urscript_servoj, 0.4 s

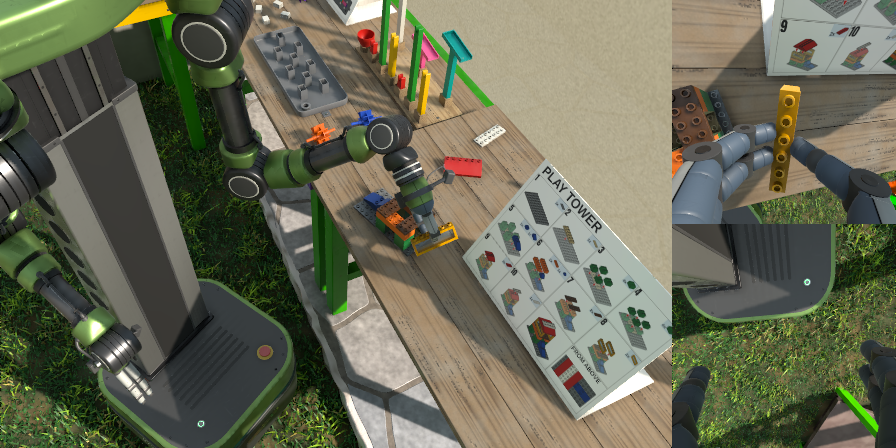R joints 1 -45 112 -1 -107 -1, 72 -222 614, 0 0 -100, 100 0 0, 126, tips 0 -75 146, 12 74 147, -12 74 147. L joints 26 -2 127 38 -83 120, 506 346 897, 36 11 -93, 76 -61 22, 10, tips 0 13 144, 12 -14 146, -12 -14 146. Torso joints 557. Base. Camera 823 -417 1942, -37 50 -79, 80 60 0
servoj([0.0239, -0.7800, 1.9492, -0.0151, -1.8687, -0.0243]) # right
rq_move(0) # right
set_thumb([0.000, -0.075, 0.146]) # right
set_index([0.012, 0.074, 0.147]) # right
set_middle([-0.012, 0.074, 0.147]) # right
servoj([0.4593, -0.0400, 2.2205, 0.6701, -1.4457, 2.0975]) # left
rq_move(235) # left
set_thumb([0.000, 0.013, 0.144]) # left
set_index([0.012, -0.014, 0.146]) # left
set_middle([-0.012, -0.014, 0.146]) # left
set_torso([0.557])
set_base([0.000, 0.000, 0.0000])

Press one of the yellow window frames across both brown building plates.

servoj([0.0229, -0.7801, 1.9493, -0.0146, -1.8684, -0.0232]) # right
servoj([0.5514, -0.1487, 2.2802, 0.8559, -1.5850, 1.2969]) # left
rq_move(255) # left
set_thumb([0.000, -0.005, 0.136]) # left
set_index([0.012, 0.003, 0.139]) # left
set_middle([-0.012, 0.001, 0.139]) # left
set_base([0.000, 0.000, -0.0004])
